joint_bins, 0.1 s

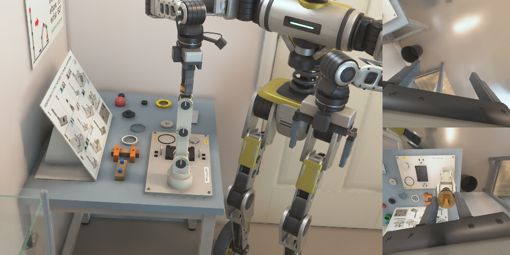R joints 91 43 -78 100 93 -102 102, 448 -181 355, 0 0 -100, 70 72 0, 35. L joints 89 38 -75 77 -94 104 -142, 528 235 353, 0 0 -100, 0 100 0, 110. Torso joints 461. Base. Camera 1469 452 936, -74 -44 -51, -55 83 8

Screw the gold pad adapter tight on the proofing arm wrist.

128 128 129 128 128 128 168 51 128 128 128 128 128 128 128 255 128 128 128 128
